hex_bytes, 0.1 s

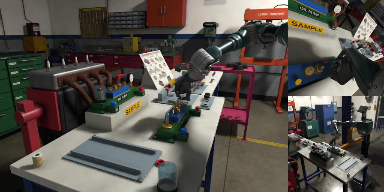R 177 298 935, 0 100 -1, -44 1 90, 9, tips 18 30 107, 18 63 108, 7 45 64, -10 41 58, -22 42 52. Base. Camera 392, 0 28 96, 100 1 0

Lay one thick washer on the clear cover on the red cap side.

7FC80C80B80E7E6800FFF800800800800800800800800800800800800800800800800800800
